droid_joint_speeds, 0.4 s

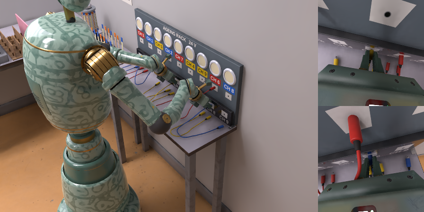R joints 30 38 -38 95 39 -70 60, 563 -285 59, 63 -2 -78, -2 -100 0, 11. L joints 51 5 -70 75 33 -87 92, 565 -3 60, 62 0 -79, 0 -100 -1, 11. Torso joints 342. Base. Camera -421 -1339 1149, 44 67 -60, 81 -58 -5

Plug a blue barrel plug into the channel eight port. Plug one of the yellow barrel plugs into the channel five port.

[-0.07, 0.04, 0.02, 0.11, -0.02, -0.04, 0.06, 1.00, -0.02, 0.05, -0.05, 0.13, 0.02, -0.09, 0.10, 1.00, 0.001, 0.001, 0.000, 0.001]
